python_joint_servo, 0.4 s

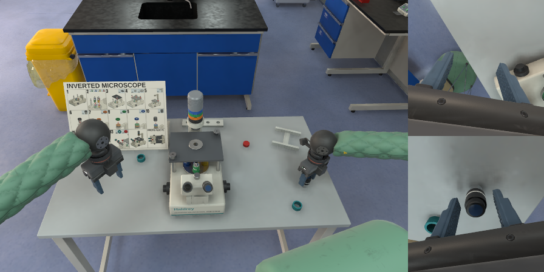R joints 114 55 -123 125 -86 72 35, 624 -252 44, 0 0 -100, 50 -87 0, 51. L joints -23 98 36 129 103 -95 93, 527 462 204, 0 0 -100, 76 -65 0, 67. Torso joints 578. Camera -24 206 950, 71 -5 -71, -6 -100 2
right.servo_j([1.998, 0.962, -2.150, 2.180, -1.501, 1.254, 0.613])
right.gripper.move(0.051)
left.servo_j([-0.405, 1.705, 0.630, 2.255, 1.796, -1.660, 1.625])
left.gripper.move(0.067)
torso.move(0.578)

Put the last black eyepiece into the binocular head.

right.servo_j([1.998, 0.961, -2.150, 2.180, -1.500, 1.255, 0.613])
right.gripper.move(0.018)
left.servo_j([-0.406, 1.706, 0.630, 2.255, 1.797, -1.659, 1.625])
